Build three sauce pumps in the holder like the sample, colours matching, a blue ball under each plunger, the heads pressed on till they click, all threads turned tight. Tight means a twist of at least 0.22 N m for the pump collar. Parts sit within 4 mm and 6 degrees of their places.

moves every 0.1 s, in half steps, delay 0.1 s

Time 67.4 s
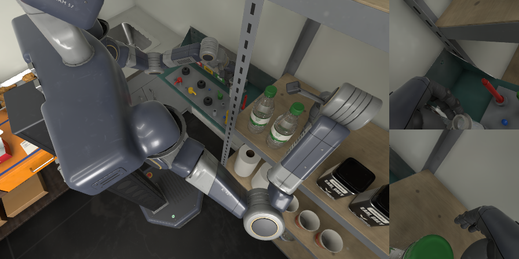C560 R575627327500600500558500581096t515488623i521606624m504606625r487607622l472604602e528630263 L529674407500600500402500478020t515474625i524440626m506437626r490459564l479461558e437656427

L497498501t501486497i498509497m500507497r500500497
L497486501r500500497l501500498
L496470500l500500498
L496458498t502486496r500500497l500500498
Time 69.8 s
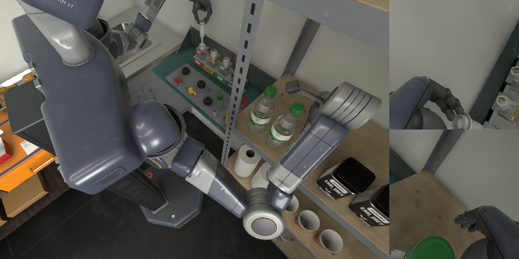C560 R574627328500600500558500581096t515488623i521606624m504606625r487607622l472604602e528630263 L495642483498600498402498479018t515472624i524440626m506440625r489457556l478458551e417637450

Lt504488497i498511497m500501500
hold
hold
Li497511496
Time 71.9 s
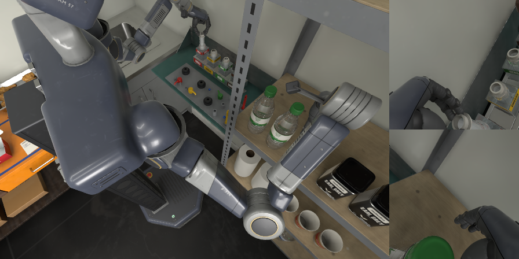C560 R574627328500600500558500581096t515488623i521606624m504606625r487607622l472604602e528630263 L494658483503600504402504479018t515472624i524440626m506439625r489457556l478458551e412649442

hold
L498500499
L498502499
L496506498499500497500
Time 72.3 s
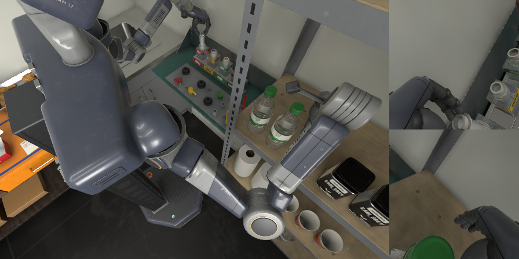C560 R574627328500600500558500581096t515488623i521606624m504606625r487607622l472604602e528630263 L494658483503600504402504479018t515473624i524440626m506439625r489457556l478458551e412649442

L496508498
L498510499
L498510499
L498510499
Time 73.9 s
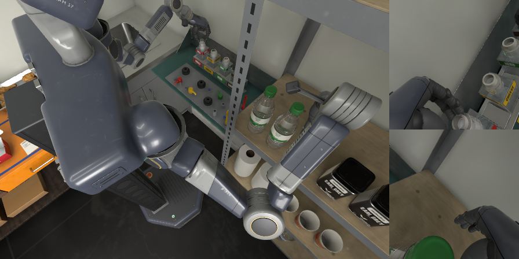C560 R574627328500600500558500581096t515488623i521606624m504606625r487607622l472604602e528630263 L494668483504600503402505479018t515473624i524440626m506439625r489457556l478458551e410653438

L498510499
L498510499
L498510499
L498510499
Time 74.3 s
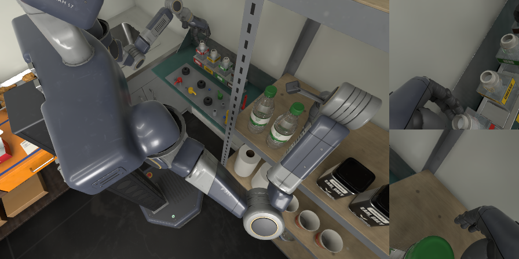C560 R574627328500600500558500581096t515488623i521606624m504606625r487607622l472604602e528630263 L494670483504600503402505479018t515473624i524440626m506439625r489457556l478458551e410654437

L498510499
L498506499
hold
L496500498
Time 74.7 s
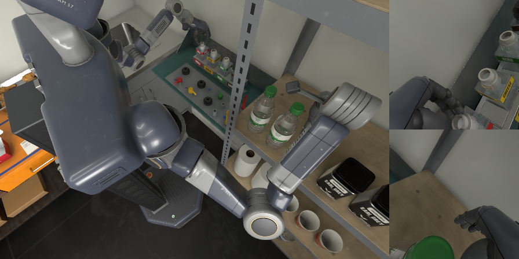C560 R574627328500600500558500581096t515488623i521606624m504606625r487607622l472604602e528630263 L494672483504600503402505479018t515472624i524440626m506439625r489457556l478458551e410655436

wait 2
L498500499
hold
Lt501494498i499506498
L498498499t500499500i500500501m500501500
Lt500501500i500498500m500498500
Lt501502500i500497500m500497500
L499492497t501503500i500496499m500495500
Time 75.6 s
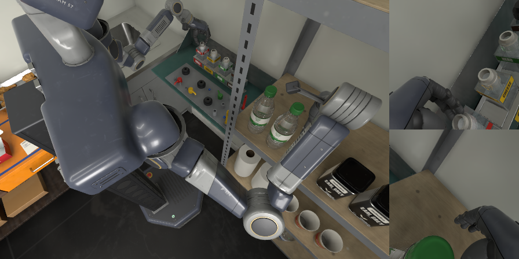C560 R574627328500600500558500581096t515488623i521606624m504606625r487607622l472604602e528630263 L494672483504600503402505479021t514474625i524438627m506438625r489457556l478458551e410655436

L499478497t501507500i500489499m500491500r500501502l500501501
L501468478500498500500t500507500i499489499m500490500r501503503l501502505
L504472447500496500500t500503500i499492500m500493500r500502506l500501503
L509486421499494502500i500498500r500501504l501502506
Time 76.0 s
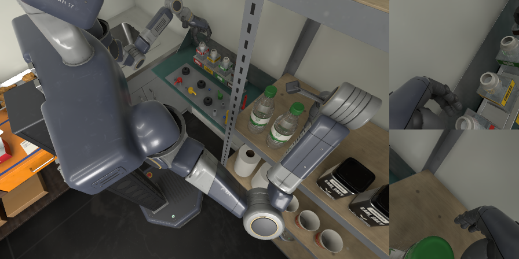C560 R574627328500600500558500581096t515488623i521606624m504606625r487607622l472604602e528630263 L495667479504600503403505478038t515481624i524427626m506428625r490459558l478460554e411655436

L512500405498494504500e502524472
L513512398499494502500r500500502e500528465
L512518400497492501500r500500502
L513524403497492503500r500500502l500500502
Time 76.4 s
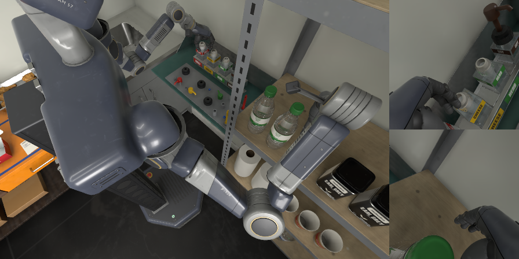C560 R574627327500600500558500581096t515488623i521606624m504606625r487607622l472604602e528630263 L498668459503600503404503473038t515480624i524427626m506427625r490460562l478461558e411661428

L511532406498492504500r500500502
L512544411499492502500r500500502
L510556419497492501500r500500502l501500500
L507566431497492501500
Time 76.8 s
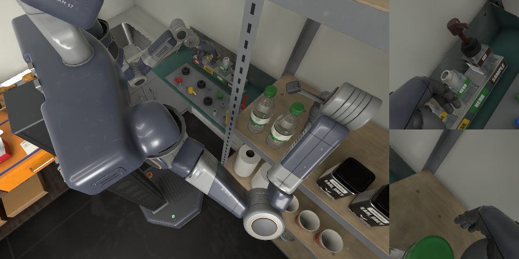C560 R575627328500600500558500581096t515488623i521606624m504606625r487607622l472604602e528630263 L501676439501600502406501466038t515480624i524427626m506427625r490460565l478461560e411669415

L506572443497492501500
L504564458
L502546472500498500500
L498526486
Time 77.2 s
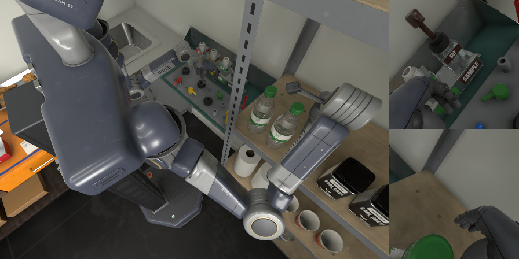C560 R575627327500600500558500581096t515488623i521606624m504606625r487607622l472604602e528630263 L502691427500600500407500462038t515480624i524427626m506427625r490460566l479461560e409673403

L498510495
hold
hold
hold
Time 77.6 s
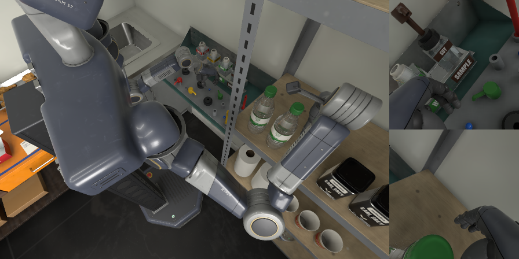C560 R575627327500600500558500581096t515488623i521606624m504606625r487607622l472604602e528630263 L502693426500600500408500462038t515480624i524427626m506427625r490460566l479461560e408673401

hold
hold
L495500502e498498510
Le498498510
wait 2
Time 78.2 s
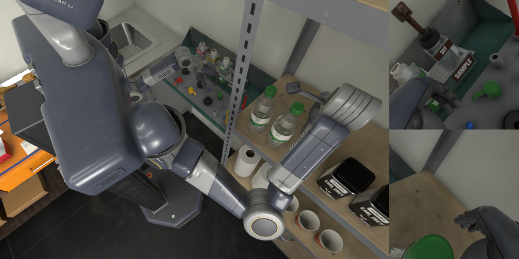C560 R575627327500600500558500581096t515488623i521606624m504606625r487607622l472604602e528630263 L502693426500600500408500462038t515480624i524427626m506427625r490460566l479461560e408673402

L498506499t500495500i500506500m500505500
L498518499
L496528498t500495500i500506500m500505500
L496532498498500499500t500495500i499507500m500505500
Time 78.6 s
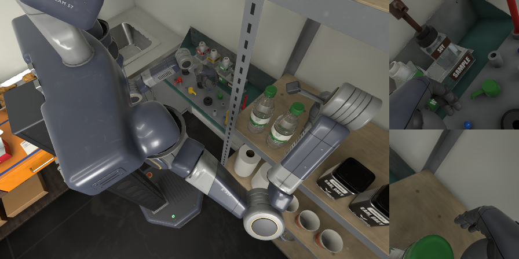C560 R575627327500600500558500581096t515488623i521606624m504606625r487607622l472604602e528630263 L502697426500600500408500462029t515475624i524432626m506431625r490460566l479461560e407674400

L497528501i500506500m500505500
L497522501t500496500i500507500m500505500
L497510501t500495500i500507500m500505500
Li500507500m500505500
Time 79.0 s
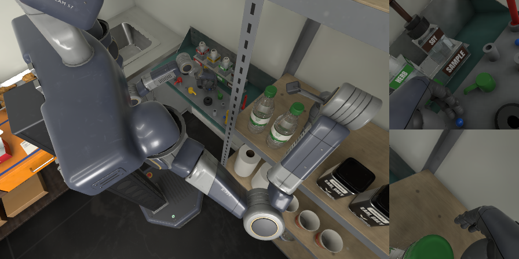C560 R575627327500600500558500581096t515488623i521606624m504606625r487607622l472604602e528630263 L502701426500600500408500462017t516471625i524440626m506437626r490460566l479461560e406674397

Lt499495500i500507500m500505500
Lt499495500i500507499m500506500
Lt500495500i500506499m500506500
Lt500499500i499503499m500506500
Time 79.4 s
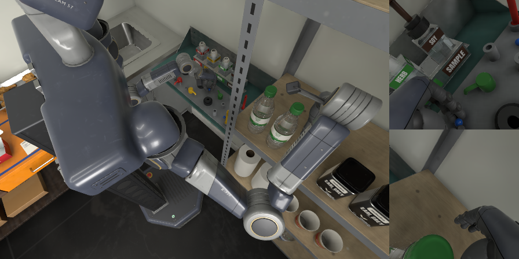C560 R575627327500600500558500581096t515488623i521606624m504606625r487607622l472604602e528630263 L502701426500600500408500462006t515466625i525447626m506444626r490460566l479461560e406674397

Lt501496499i499502499m500501499
Lt501491497i498504499m500502498r500500499l500500499
Lt501486495i499505498m499503497r500500497l501500497
Li498506498m499505498
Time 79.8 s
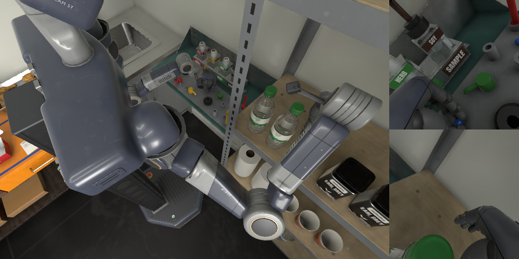C560 R575627327500600500558500581096t515488623i521606624m504606625r487607622l472604602e528630263 L502701426500600500408500462004t515465624i524448626m506444625r490460565l479461559e406674397

L497498501i498507497m499506497r500500497
L497486501t501492498i499505498r500500497l501500497
L498468505t501493498m500506497
L499446517t501494499i499503499m500505498r500500497
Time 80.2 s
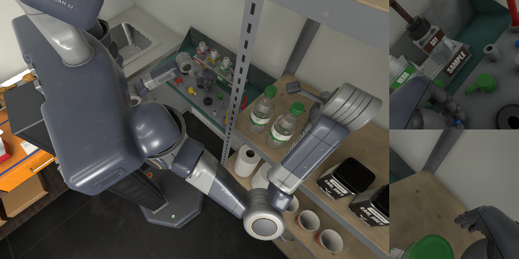C560 R575627327500600500558500581096t515488623i521606624m504606625r487607622l472604602e528630263 L502698426500600500408500462003t514464624i524449625m506444625r490460561l479461555e407674399

L504428530l500499498
L507424547r500499498
L509426563
L510432575500500500500
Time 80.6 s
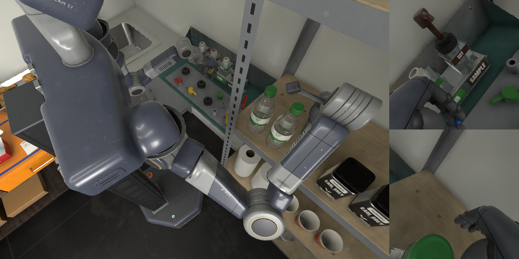C560 R575627327500600500558500581096t515488623i521606624m504606625r487607622l472604602e528630263 L504683436500600500408500462003t515465625i524448626m506444625r490460559l479460553e412669415

L511438577r499498499l500499500
L512442580e523452572
L512446580
L510452579
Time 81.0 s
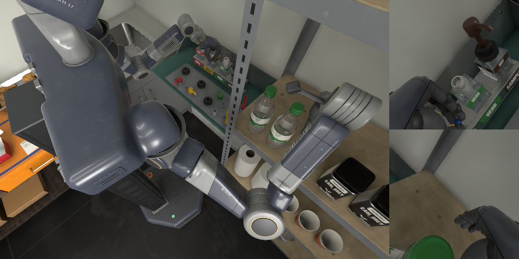C560 R575627328500600500558500581096t515488623i521606624m504606625r487607622l472604602e528630263 L507670454500600500408500462003t515465625i524448626m506444625r490458558l478459553e418659431

L509464568
L506484549t500492498
L502504529i499504499l500500499
L500514515t500491497r500499499
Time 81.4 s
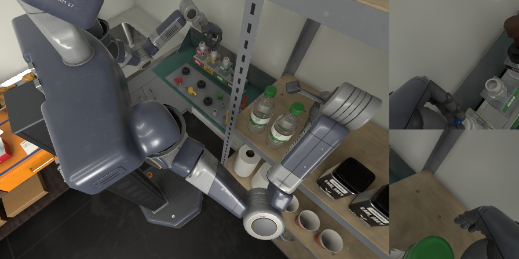C560 R575627328500600500558500581096t515488623i521606624m504606625r487607622l472604602e528630263 L509666465500600499408499462003t514464625i524448626m506444625r490458558l478459553e420653436

L498516505
L498510499m500506497r500499498l500499499
L496504498
hold
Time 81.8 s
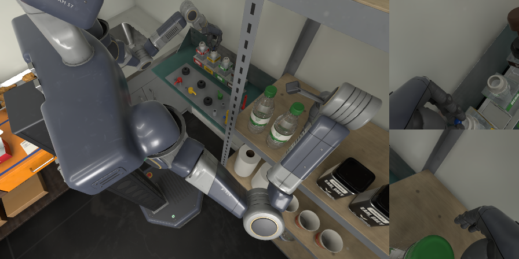C560 R574627328500600500558500581096t515488623i521606624m504606625r487607622l472604602e528630263 L509668466500600500408500462003t514464624i524449626m506444625r490457556l478458551e420654436

hold
L498498499t500494498i499503499m500504498
Lt500498500i500501500m500501500
Lt500501500i500499500m500499500
Lt500502500i500498500m500498500
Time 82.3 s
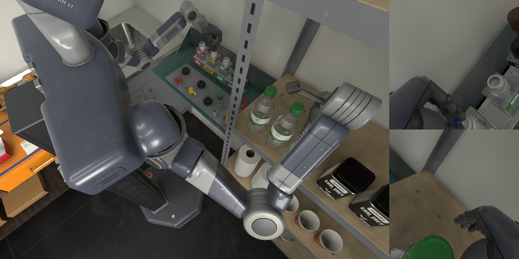C560 R574627328500600500558500581096t515488623i521606624m504606625r487607622l472604602e528630263 L509668466500600500408500462004t514465625i524448626m506443626r490457556l478458551e420654436

Lt500503500i500494501m500497500
L496496498t500507500i500486501m500493500r500501502l500500501
L497486492t501514500i501478501m500485500r500503504l501503503
L496480480t501512500i500480500r500501505l500501503
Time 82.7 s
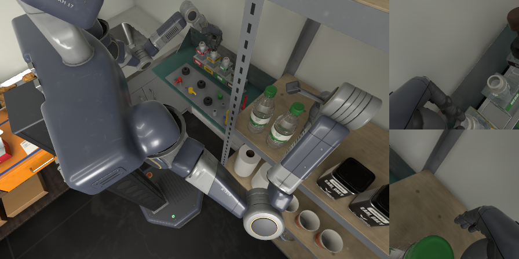C560 R574627328500600500558500581096t515488623i521606624m504606625r487607622l472604602e528630263 L509668466500600500408500462014t514470625i523443627m506438626r490458557l478458552e420654436

L494494451500498500500t501508500i500488499r500501503l501502505
L492512422500496500500i500495499r500500502l501501504
L491522404500494500500r500500502l501501504e490534463
L491526397500494500500r500500502
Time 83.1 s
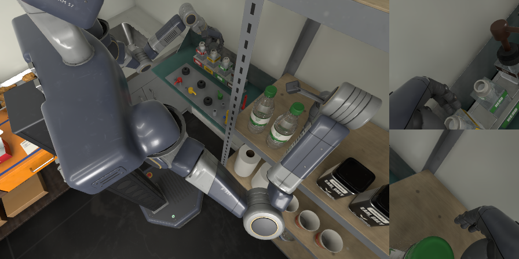C560 R574627328500600500558500581096t515488623i521606624m504606625r487607622l472604602e528630263 L508668453500600500408500460038t515480625i523427626m506427626r490459561l478461557e419659430

L493528398500494500500r500500502
L496528397500494500500r500500502l500500501
L504530399500492500500r500500502
L516534402500492500500r500500502
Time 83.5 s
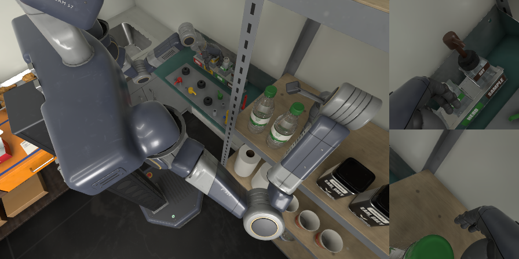C560 R574627327500600500558500581096t515488623i521606624m504606625r487607622l472604602e528630263 L508674430500600500411501455039t515480625i523427626m506427626r490459564l478461559e418666419

L529536408499494502500
L539536412499494502500r500501501e536496492
L554538424500494500500e550488501
L565538433501494498500e562484499
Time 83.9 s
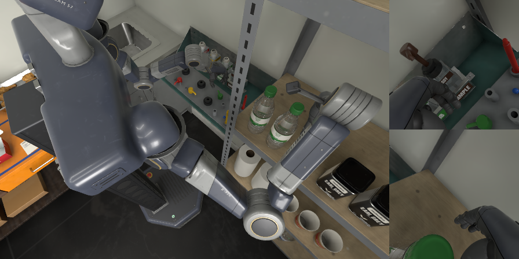C560 R575627327500600500558500581096t515488623i521606624m504606625r487607622l472604602e528630263 L515682410499600500413500450039t515480625i523426626m506427626r490460566l478461559e426666416

L567536438501494498500e566480495
L560534446498494499500e561480490
L540530459e542488490
L520524474
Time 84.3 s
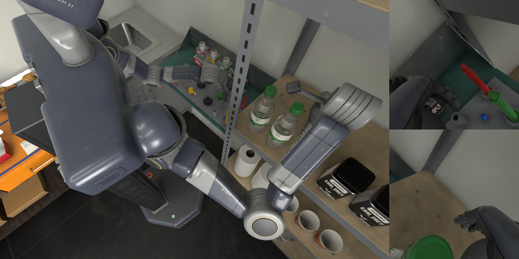C560 R575627327500600500558500581096t515488623i521606624m504606625r487607622l472604602e528630263 L529691397499600500415499447039t515480625i523426626m506427626r490460566l478461559e439662414

L508512488501500498500
L499504497
hold
hold
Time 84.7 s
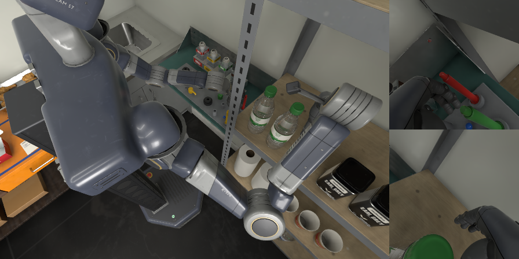C560 R574627327500600500558500581096t515488623i521606624m504606625r487607622l472604602e528630263 L532693395500600501416500446039t515480625i523426626m506427626r490460566l478461559e440662413

L497508501t500495500i500505500m500505500
L496518500t500494500i500506500
L496526500498500499500i500506500m500506500
L496530500t500495500i500506500m501506500
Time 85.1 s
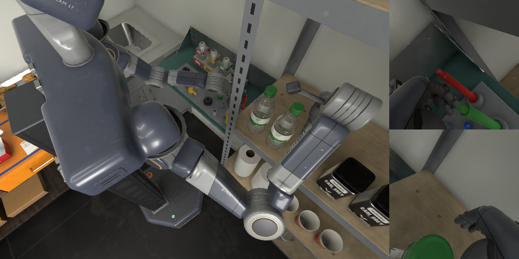C560 R575627327500600500558500581096t515488623i521606624m504606625r487607622l472604602e528630263 L531696395500600500416500446030t515476625i524431626m506431626r490460566l478461559e438663413

L496528500t500495500i500506500m501506500
L496520500t500495500i500506500m500506500
L497510501t500495500i500506500m500506500
Lt500495500i500506500m500506500
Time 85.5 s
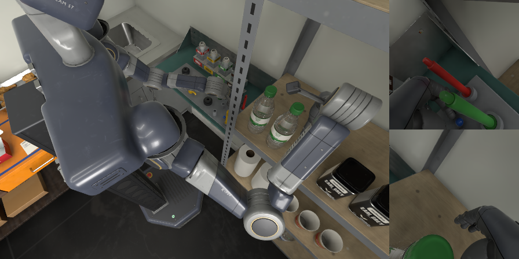C560 R575627327500600500558500581096t515488623i521606624m504606625r487607622l472604602e528630263 L531701395500600500416500446018t515471625i524438626m506438626r490460566l478461559e437665412

Lt500494500i500507500m500506500
Lt500493499i500507499m500506499
Lt500493499i500507499m500506499
Lt500496499i500502499m500501499
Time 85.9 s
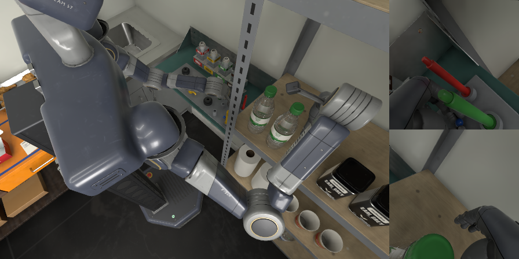C560 R574627327500600500558500581096t515488623i521606624m504606625r487607622l472604602e528630263 L531701395500600500416500446007t515467625i524445626m507445625r490460566l478461559e437665412

Lt501492498i499503499m500502499r500500499
Lt501487496i499504498m499503498r500500497l501500497
Lt501486496i498506498m499505498
Lt501487496r500500497
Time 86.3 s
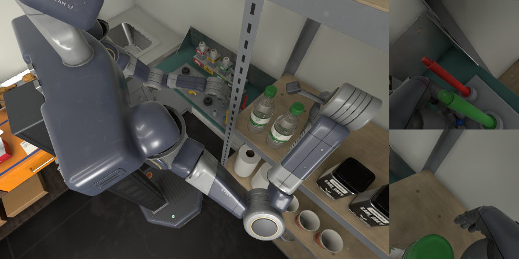C560 R575627327500600500558500581096t515488623i521606624m504606625r487607622l472604602e528630263 L531701395500600500416500446004t515465625i524446626m506446625r490460564l479461558e437665412

L497498501i498507498m500505498r500500497l501499498
L495486502t501489497l501499498
L490468507t501490497i499507498r500500497l501499498
L471448520r500500497l500500498
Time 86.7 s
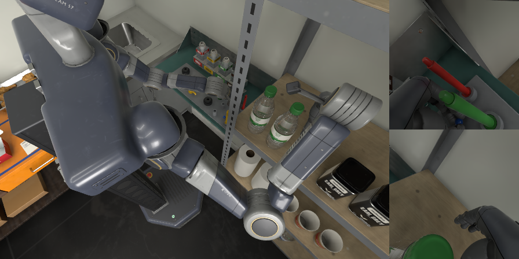C560 R575627327500600500558500581096t515488623i521606624m504606625r487607622l472604602e528630263 L531700395500600500416500446004t515465625i524446626m506446625r490460561l479460555e437664412

L454436534i499506498m500504498l500500498e475502517
L442436546r500499497l500500498e465504519
L441440559t502490497l500499498
L455444572
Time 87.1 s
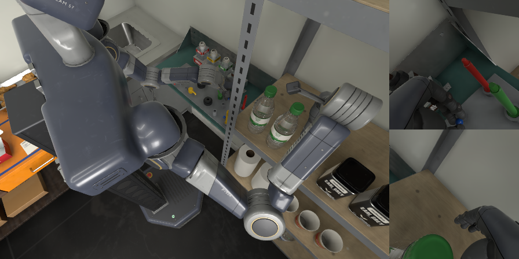C560 R574627327500600500558500581096t515488623i521606624m504606625r487607622l472604602e528630263 L521686403501600500416500446004t515465625i525447626m507446625r490460558l479460552e429666415

L474446583r500499499
L492450591
L507456595
L516460595r499498499l500499499
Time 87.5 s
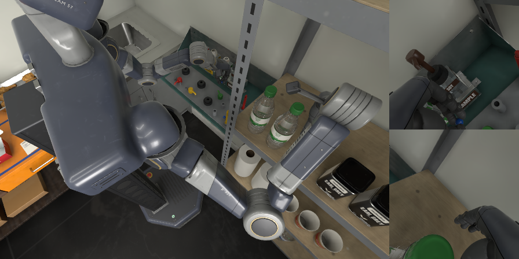C560 R575627327500600500558500581096t515488623i521606624m504606625r487607622l472604602e528630263 L517675422500600500416500446004t515465625i525447626m507446625r490459557l478459551e428662422

L520462592e520460548
L520464588
L518468581
L514482561
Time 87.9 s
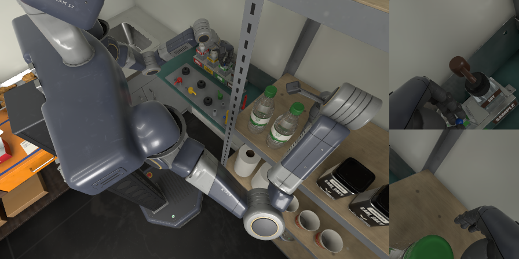C560 R575627328500600500558500581096t515488623i521606624m504606625r487607622l472604602e528630263 L522667442500600500415500447004t515465625i525447626m507446625r490457556l478458551e432654431

L509496539
L503508519
L498514505
L497510501
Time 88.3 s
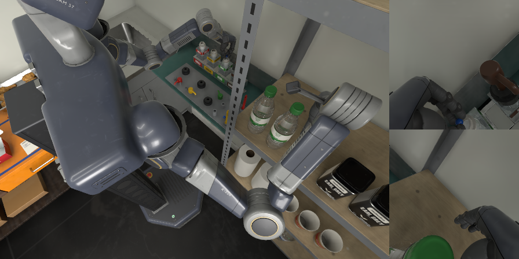C560 R575627328500600500558500581096t515488623i521606624m504606625r487607622l472604602e528630263 L524667449500600500416500447004t515465625i525447626m507446625r490457556l478458551e432653432

hold
hold
hold
Lt501495499i499503499m500502499
L496498498t500501500i500501500m500501500
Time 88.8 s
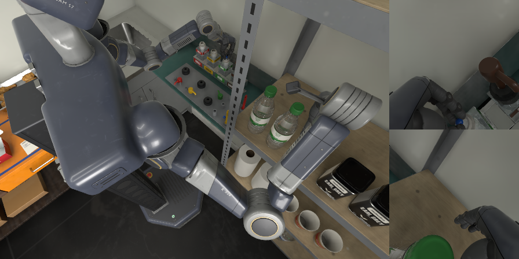C560 R575627328500600500558500581096t515488623i521606624m504606625r487607622l472604602e528630263 L524668449500600500416500446004t515465625i525446626m507446625r490457556l478458551e432653432

Lt500502500i500498500m500498500
Lt500502500i500497500m500497500
L497498501t500503500i500496500m500495500
L496496500t500507500i500489500m500491500r500501502l500501501
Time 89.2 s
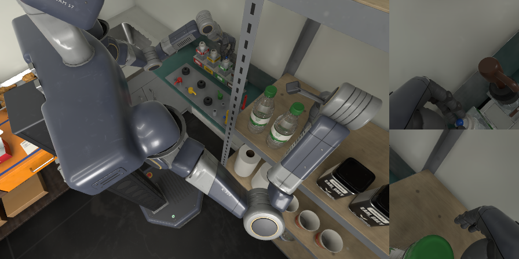C560 R575627327500600500558500581096t515488623i521606624m504606625r487607622l472604602e528630263 L524668449500600500416500446010t515468625i525444626m507443625r490457556l478458551e432653432

L494488495t500514499i500483499m500484500r501503503l501502505
L490480482500498500500t500510499i499485499m500486500r500501505l500502504
L480492456498494499500r500501503l501502506
L468510431495488498500i499497500r500499505
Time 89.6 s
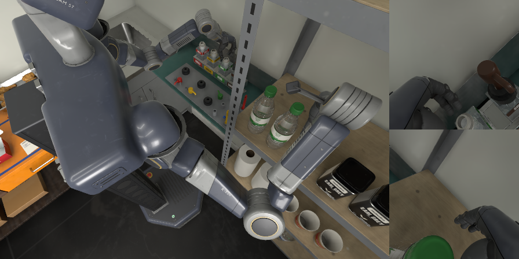C560 R575627328500600500558500581096t515488623i521606624m504606625r487607622l472604602e528630263 L522666445500600499417500445037t515479624i524427625m507427625r490459560l478460555e432654431

L460522414494484495500r500501505l501500504
L458526409494482495500r500501505l500500502e474540455
L462530408494482495500r500500502
L471534408494482495500r500500501l500500501
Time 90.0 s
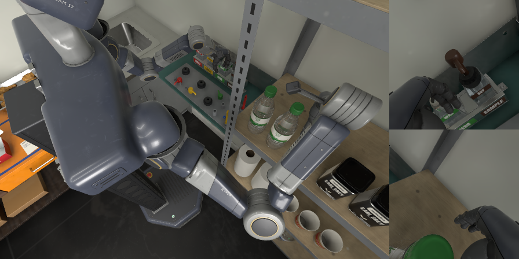C560 R574627327500600500558500581096t515488623i521606624m504606625r487607622l472604602e528630263 L514671425505600495425501434038t515480624i524427625m507427625r490460566l478461559e426664421

L487540407494482495500
L503544411494482495500
L518548420494484495500
L528546434495486496500
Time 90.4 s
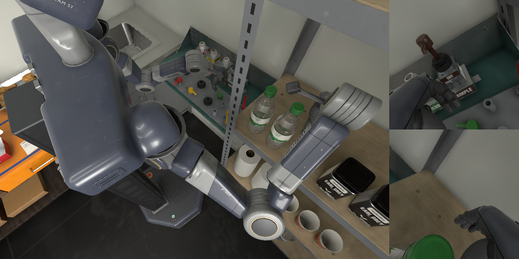C560 R575627327500600500558500581096t515488623i521606624m504606625r487607622l472604602e528630263 L515681405510599491434500425038t515480624i524427625m507427625r490460566l478461560e426669411

L526536452497492497500
L519522471e519494502
L510510487
hold
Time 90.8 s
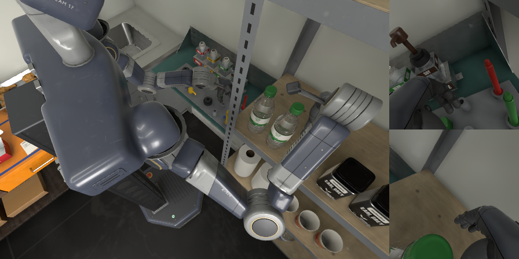C560 R575627327500600500558500581096t515488623i521606624m504606625r487607622l472604602e528630263 L520687398512599491437500422038t515480624i524427625m507427625r490460566l478461560e430668410

hold
hold
L497498501500498500500
Lt500503501i499495501m499504498
L497500501500500500500t500513502i497485502m498517487
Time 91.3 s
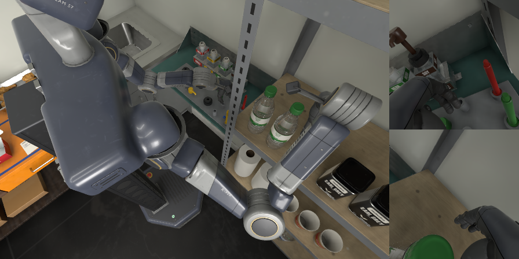C560 R575627327500600500558500581096t515488623i521606624m504606625r487607622l472604602e528630263 L520687398512599490438500422038t515480624i524426625m507427625r490460566l478461560e430668410

Lt500524501i495475500m499529467
Lt500527498i494474497m500524458
Lt500520497i494483496m501512464
hold
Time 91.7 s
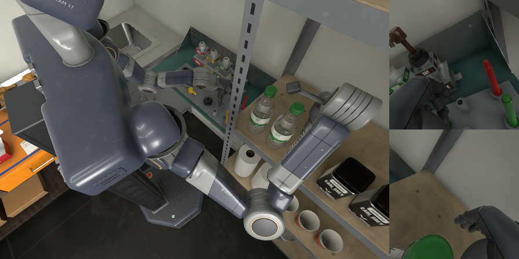C560 R575627327500600500558500581096t515488623i521606624m504606625r487607622l472604602e528630263 L520687398512599490438500422062t515505625i518399625m505456587r490460566l478461560e430668410

Li498497499m501500492
hold
Lm500500499
hold
